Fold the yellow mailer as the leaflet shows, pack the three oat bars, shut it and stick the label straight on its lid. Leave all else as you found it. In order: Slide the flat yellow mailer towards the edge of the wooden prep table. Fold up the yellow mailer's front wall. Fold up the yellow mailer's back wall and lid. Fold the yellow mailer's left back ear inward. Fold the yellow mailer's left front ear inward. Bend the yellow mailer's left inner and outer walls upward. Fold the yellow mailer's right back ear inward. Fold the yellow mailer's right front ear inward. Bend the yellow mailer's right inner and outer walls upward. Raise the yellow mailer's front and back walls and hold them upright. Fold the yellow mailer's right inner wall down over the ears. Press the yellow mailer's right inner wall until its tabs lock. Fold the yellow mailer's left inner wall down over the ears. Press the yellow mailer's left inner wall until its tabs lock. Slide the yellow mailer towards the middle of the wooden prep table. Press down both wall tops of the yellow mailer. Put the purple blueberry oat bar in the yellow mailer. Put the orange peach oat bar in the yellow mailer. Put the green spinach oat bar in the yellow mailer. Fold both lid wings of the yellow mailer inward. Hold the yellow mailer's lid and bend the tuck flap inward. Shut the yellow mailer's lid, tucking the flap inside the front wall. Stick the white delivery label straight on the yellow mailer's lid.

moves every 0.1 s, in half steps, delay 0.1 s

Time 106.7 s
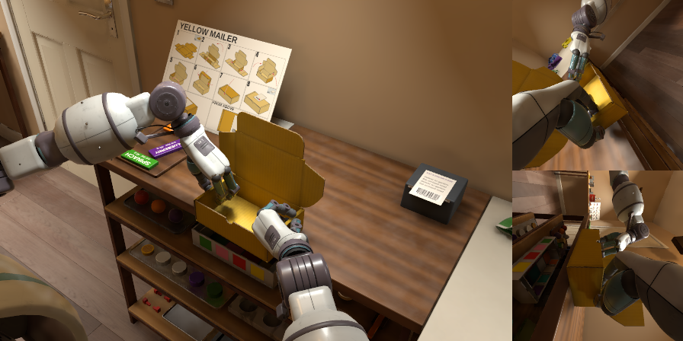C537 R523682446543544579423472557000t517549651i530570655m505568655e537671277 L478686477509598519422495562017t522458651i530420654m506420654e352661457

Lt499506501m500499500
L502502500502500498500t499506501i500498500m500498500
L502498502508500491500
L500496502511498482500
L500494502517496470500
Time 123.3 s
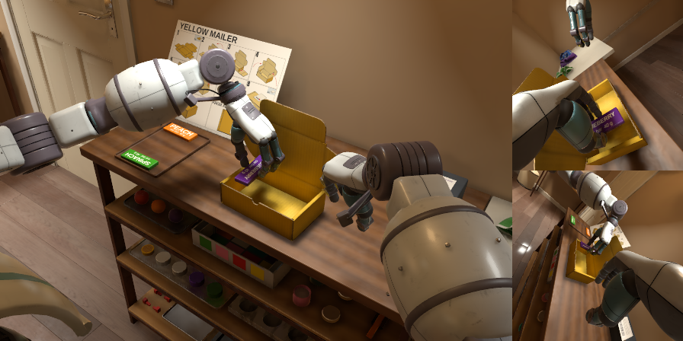C537 R548649422521594527454485588061t521517654i530599655m506599655e560621275 L507672483503600505417500556036t521471653i530415655m506415654e384645463

L552506464
L518502489
hold
hold
hold
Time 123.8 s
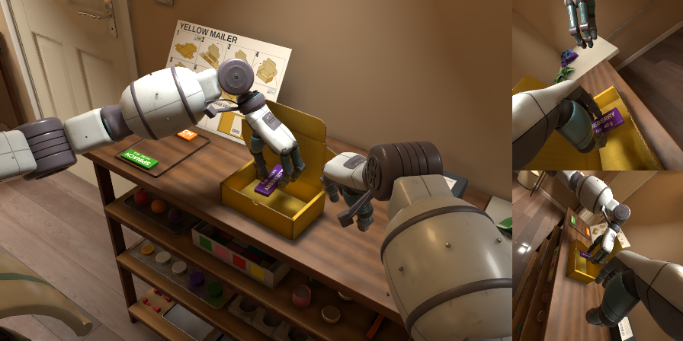C537 R548649422521594527454485588061t521517654i530599655m506599655e560621275 L514673478503600506416500554036t521471653i530415655m506414654e389646462

hold
hold
hold
L500500500
hold
hold
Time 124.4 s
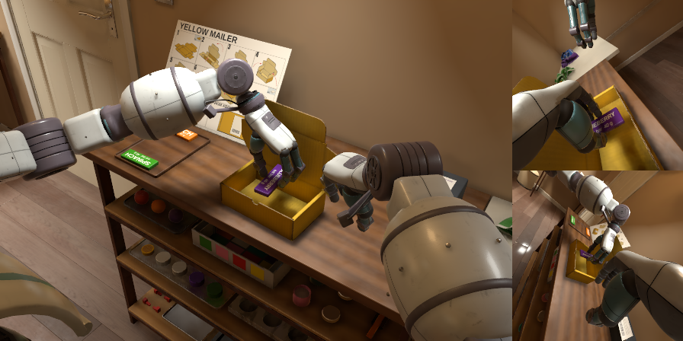C537 R548649422521594527454485588061t521517654i530599655m506599655e560621275 L514673478504600506416500555036t521471653i530415655m506414654e389646462

hold
L502532500
L502564500e493522491
L500576502
L501560504
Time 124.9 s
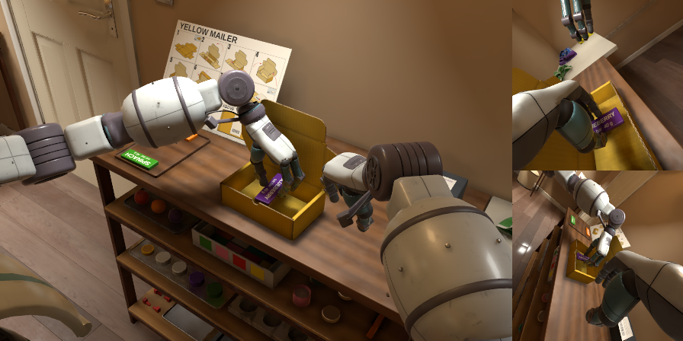C537 R548649422521594527454485588061t521517654i530599655m506599655e560621275 L514683478503600506416500554036t521471653i530415655m506414654e388649460

L504548503
L503534505t500494499i500504499m500502499
L501524504t500498500i500501500m500501500
L502516502t500501500i500499500m500499500
hold
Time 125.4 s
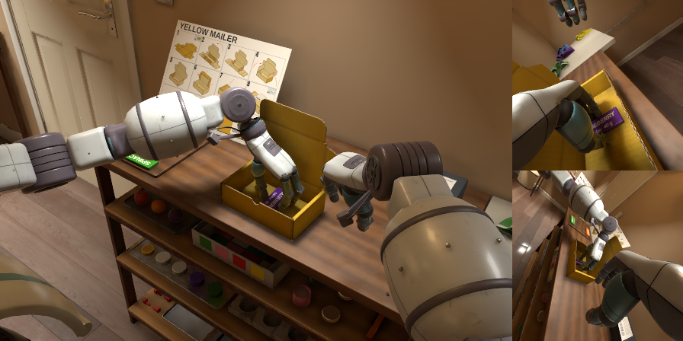C537 R548649421521594527454485588061t521517654i530599655m506599655e560621275 L515691479504600505416500555037t521472653i530415654m506414654e389652458

Li500498500m500499500
L500508502t500501500i500497500m500498500
L500498500t500503500i500495501m500496500
L500470500t500507500i500490501m500493500
L498440498i500490501
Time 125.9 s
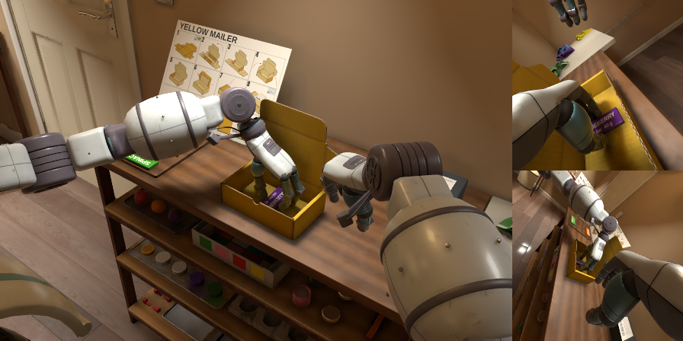C537 R548650422521594527454485588061t521517654i530599655m506599655e560621275 L515689479504600505416500554045t521476653i530410655m506410654e389652459

L492420501500498500500t500502500i500496500m500497500
L483424503
L467438515500496500500e471472520
L453456529500494500500
L432474544498490500500
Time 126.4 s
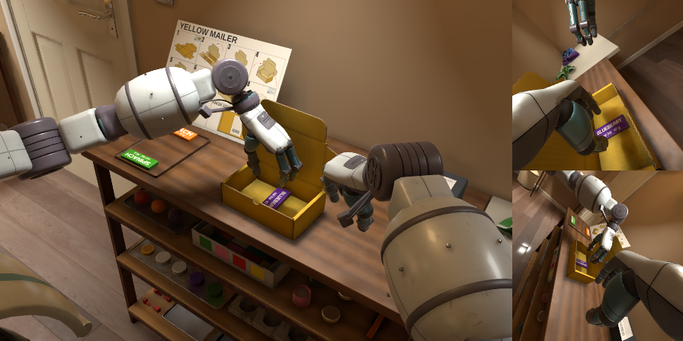C537 R548649421521594527454485588061t521517654i530599655m506599655e560621275 L509671482504600506414500552051t521478653i530406655m506407654e383645463

L419488550498488500500
L412498555498488500500
L410498558498488500500
L410500558500488500500e418496507
L416498553500488500500e424492506
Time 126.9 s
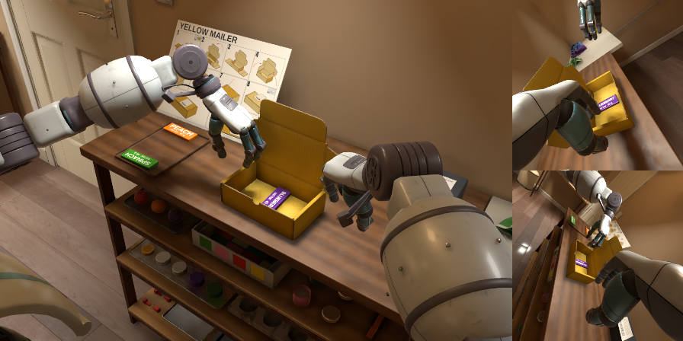C537 R548649422521594527454485588061t521517654i530599655m506599655e560621275 L486670497504600506409501542051t521478653i530406655m506407654e362645466

L446500534
hold
L502500500500500500500
hold
hold
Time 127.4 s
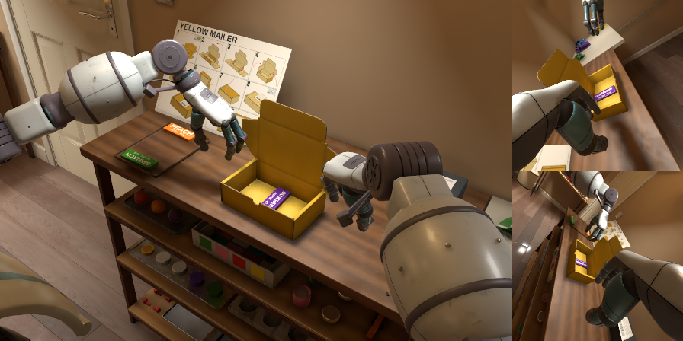C537 R548649422521594527454485588061t521517654i530599655m506599655e560621275 L479670501504600506408501539051t521478653i530406655m506407654e356645466

Lt500504501i499495501m500505498
Lt500515502i496484502m501521485
Lt501523501i494472500m502537461
Lt501530498i493473497m502531450
Lt500523497i495481496m502516457
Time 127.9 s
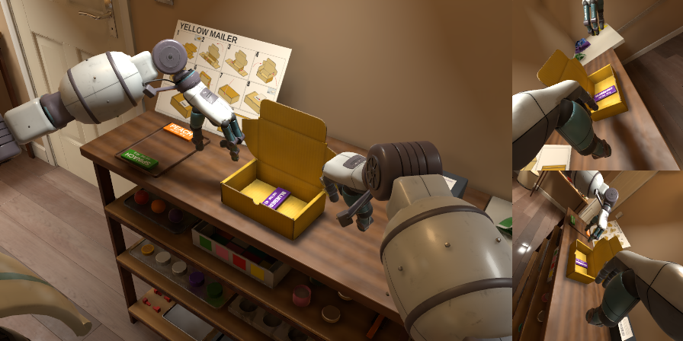C537 R548649422521594527454485588061t521517654i530599655m506599655e560621275 L479670501504600506408501539069t522500655i524379656m507442618e356645466

Lm501503481
Lm501502492
Lm500501496
hold
hold
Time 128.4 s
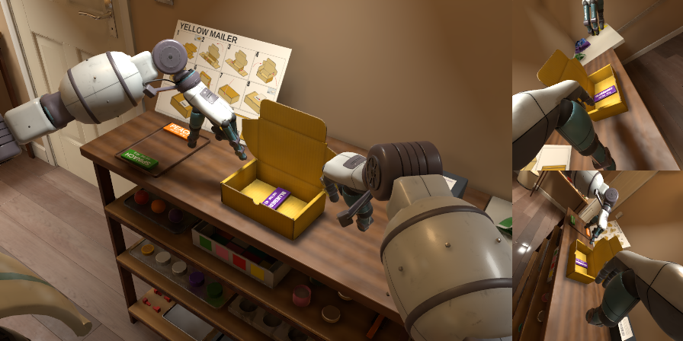C537 R548649422521594527454485588061t521517654i530599655m506599655e560621275 L479670501504600506408501539085t521514652i522371653m508446594e356645466

hold
L486502524500484500500t500493502i499509502
L472504550498468500500t500490502i499512502
L464506561498460500500t500487501i500514501
L466508559498460500500t500489500i500511500
L468508560498460500500t500491500i500510500
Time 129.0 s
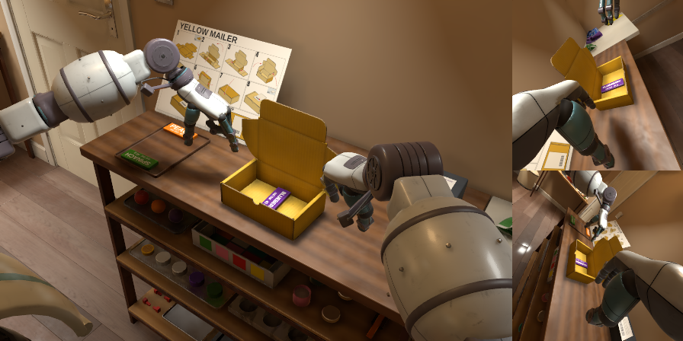C537 R548649422521594527454485588061t521517654i530599655m506599655e560621275 L473670511503600505401502517066t522502654i521385655m508446594e350645466

L468506560498462500500t500491500i500510499
L468504560500462500500t500490500i500511493
L466506561500460500500t500491496i502511487
L466506559500460500500t501491491i503510483
L468506558500462500500t502491486i502503492
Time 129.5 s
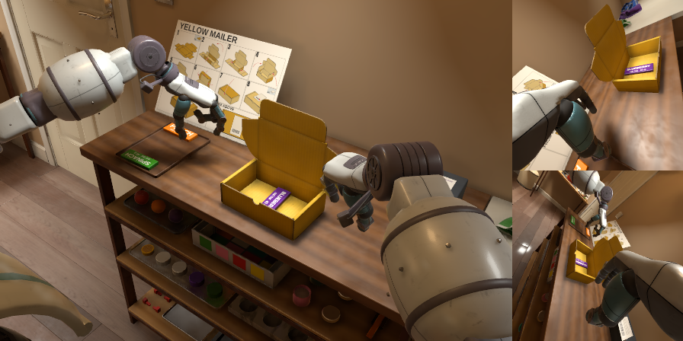C537 R548649422521594527454485588061t521517654i530599655m506599655e560621275 L464672528501600503402502480042t522487652i523403645m508446594e344644466

L468506560500462500500t502492486i501503493e484490501
L466506559500460500500t501495490
L466506559500460500500t499499499i500502498m500500499
L468506558500462500500t500497501i501503499m500500497
L468506560500462500500t500499498i500499500m500500499
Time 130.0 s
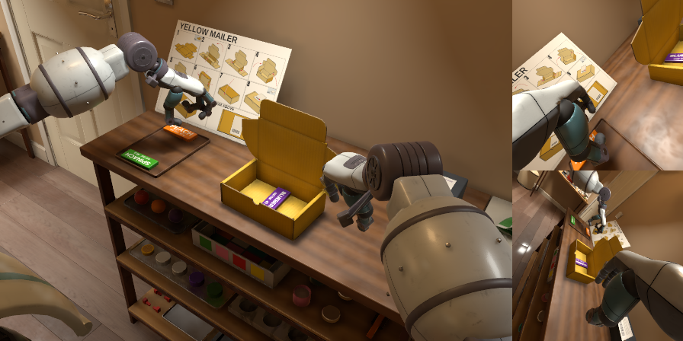C537 R548649422521594527454485588061t521517654i530599655m506599655e560621275 L456674544500600501416501446031t523478638i524408636m508446593e342642466

L468506560500462502500t500498499i500501499
L468506560500462502500t501500497i500498500m500500501
L471504554500464500500t501500497
L482502534500476500500i500499500
L494502513t500500498
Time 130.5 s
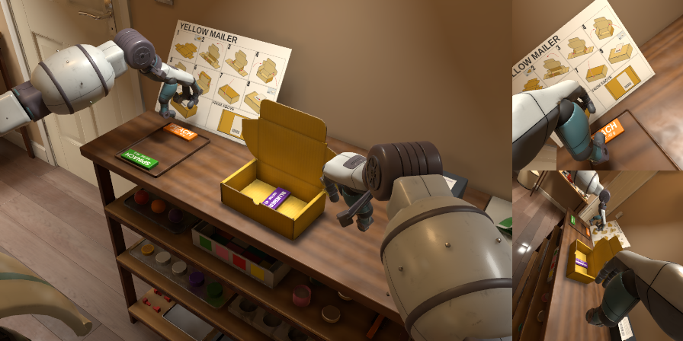C537 R548649422521594527454485588061t521517654i530599655m506599655e560621275 L448675558500600500436500423029t524476635i525408635m508446592e344641467

L500500500
hold
hold
hold
L500532500500502500500
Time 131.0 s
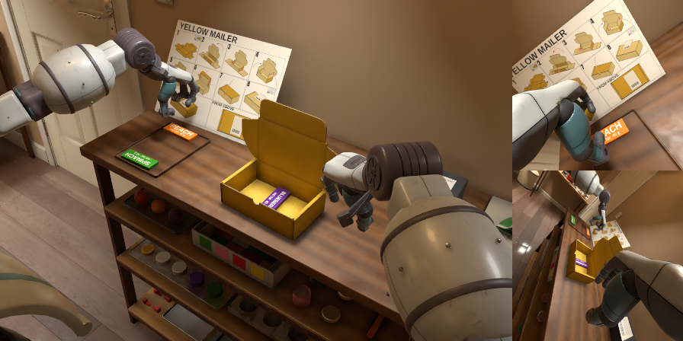C537 R548649422521594527454485588061t521517654i530599655m506599655e560621275 L447675559500600500439500420029t524476633i525407635m508446592e345641467

L498562500
L498570500500502500500e497520491
L500554502
L500542500
L500536498
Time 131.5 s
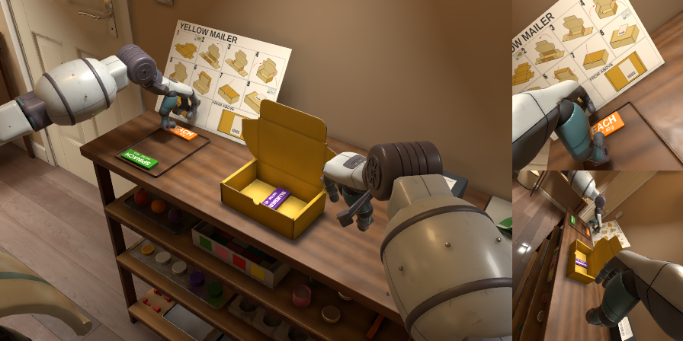C537 R548649422521594527454485588061t521517654i530599655m506599655e560621275 L447689560500600500438500421029t524476633i525407635m508446592e344646465

L500524500
L500520500
hold
hold
hold
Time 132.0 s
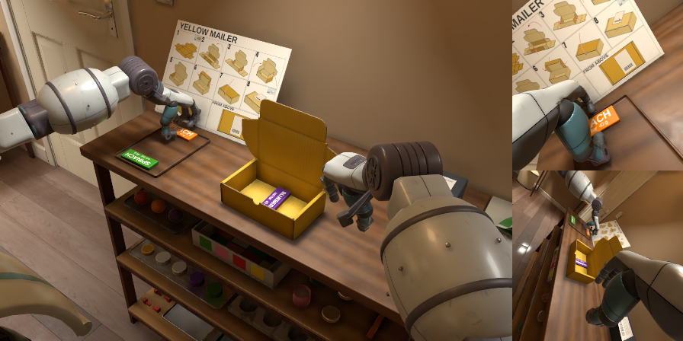C537 R548649422521594527454485588061t521517654i530599655m506599655e560621275 L447694560500600500438500421029t524476633i525407635m508446592e345648464

hold
Lt500499500i500502500
Lt500495500i500505500
hold
Lt500496500i501505500
Lt500497500i501505500
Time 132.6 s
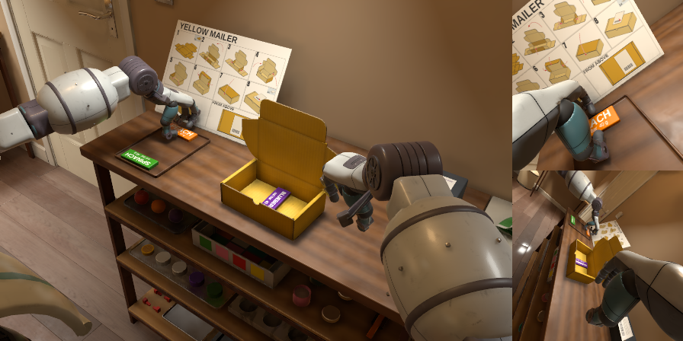C537 R548649422521594527454485588061t521517654i530599655m506599655e560621275 L447694560500600500438500421022t524472633i525412635m508446592e345648464

Li501505500
Lt500497500i500505500
Lt500501500i500501500
Lt500499499i500502499m500500498
Lt501497498i501503498m500500496
hold
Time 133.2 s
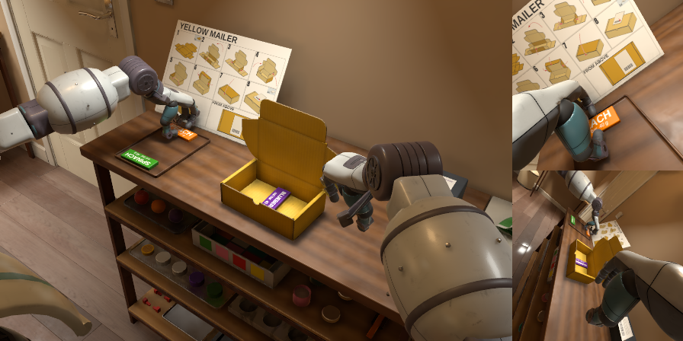C537 R548649422521594527454485588061t521517654i530599655m506599655e560621275 L447694559500600500438500421019t524471633i526416635m508446591e345648464

Lt500496499i500505499m500500496
Lm500500496
Li501506499
Lm501500496
L500500500
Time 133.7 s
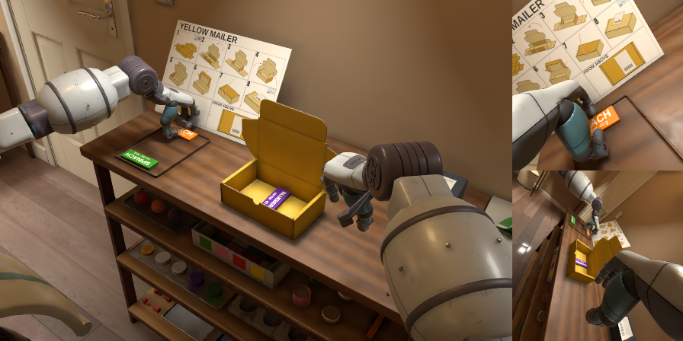C537 R548649422521594527454485588061t521517654i530599655m506599655e560621275 L447694559500600500438500421019t525470634i526416636m508446585e345648464

L500490500m500500496
L500476500
L502464500m500499497
L505460497
L512448490
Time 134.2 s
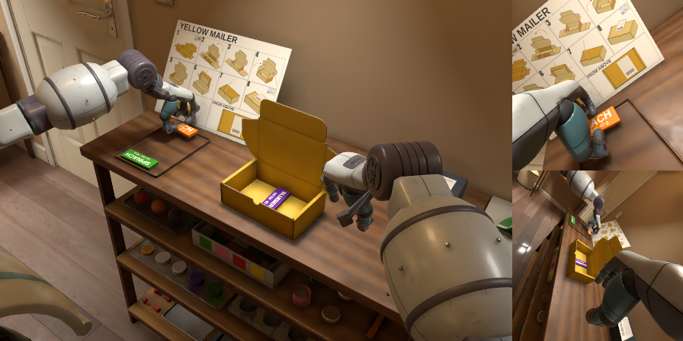C537 R548649422521594527454485588061t521517654i530599655m506599655e560621275 L447687559500600500438500421019t525470634i526416636m509445580e345646465

L521434485500502500500m500499499
L531426473500508502500
L537434459500516502500e504476511
L542454442502528500500
L544480426502542500500
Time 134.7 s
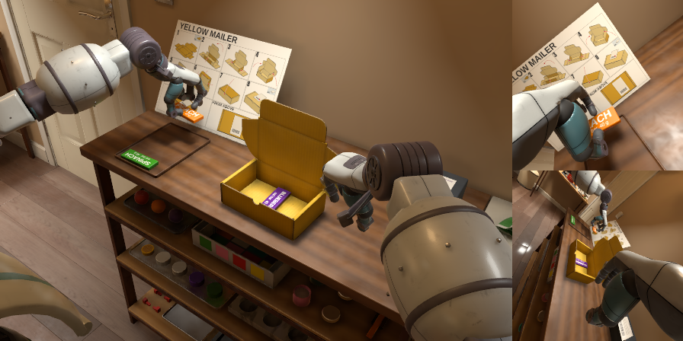C537 R548650422521594527454485588061t521517654i530599655m506599655e560621275 L455671550499600501429500429020t524470634i526416636m509444579e345641467

L546494416500550500500
L549500413500554500500
L549504411500556500500
L549506411500558500500
L549504411500556500500
